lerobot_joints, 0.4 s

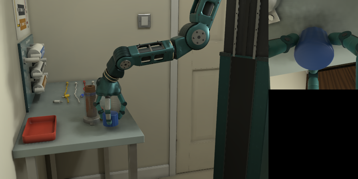R joints 27 12 71 -31 -55 -127, 430 -226 45, 0 1 -100, -38 93 1, 52, tips 0 -34 152, 31 18 152, -30 17 152. Torso joints 834. Base. Camera 977 670 440, -57 -77 -27, -80 60 -2
{"j1.pos": 26.5, "j2.pos": 12.1, "j3.pos": 71.1, "j4.pos": -30.8, "j5.pos": -55.4, "j6.pos": -127.3, "grip.pos": 35, "thumb_x.pos": 0.0, "thumb_y.pos": -33.7, "thumb_z.pos": 151.8, "index_x.pos": 30.6, "index_y.pos": 17.7, "index_z.pos": 151.9, "middle_x.pos": -29.6, "middle_y.pos": 17.1, "middle_z.pos": 151.9, "t1.pos": 834.0, "forward.pos": 0.0, "left.pos": 0.0, "turn_left.pos": 0.0}

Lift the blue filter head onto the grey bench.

{"j1.pos": 26.5, "j2.pos": 12.2, "j3.pos": 69.7, "j4.pos": -31.3, "j5.pos": -54.2, "j6.pos": -126.4, "grip.pos": 25, "thumb_x.pos": 0.0, "thumb_y.pos": -9.4, "thumb_z.pos": 142.1, "index_x.pos": -0.8, "index_y.pos": 0.0, "index_z.pos": 136.1, "middle_x.pos": 1.4, "middle_y.pos": 1.1, "middle_z.pos": 136.9, "t1.pos": 834.0, "forward.pos": 0.1, "left.pos": 0.0, "turn_left.pos": 0.0}
